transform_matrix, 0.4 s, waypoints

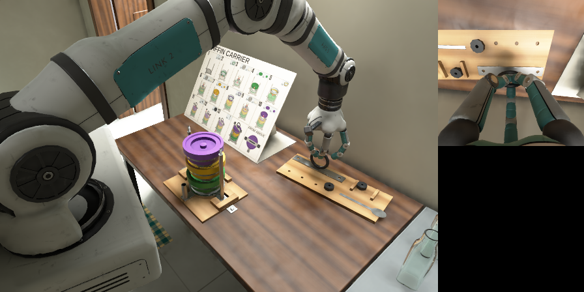R 718 171 835, 0 0 -100, 56 83 -1, 26, tips 0 -12 148, 12 -4 148, 22 31 147, -7 10 148, -37 -12 147. Base. Camera 133 -368 1384, 35 74 -57, 89 -45 -3
matrix: -0.827 0.562 -0.002 0.718 0.562 0.827 -0.005 0.171 -0.001 -0.005 -1.000 0.835; gripper: 0.026; thumb: 0.000 -0.012 0.148; index: 0.012 -0.004 0.148; middle: 0.022 0.031 0.147; ring: -0.007 0.010 0.148; little: -0.037 -0.012 0.147
base: 0.000 0.000 0.000

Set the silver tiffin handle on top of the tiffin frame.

matrix: -0.827 0.562 -0.002 0.719 0.562 0.827 -0.005 0.171 -0.001 -0.005 -1.000 0.834; gripper: 0.010; thumb: 0.000 -0.003 0.145; index: 0.005 -0.002 0.145; ring: -0.005 0.007 0.146
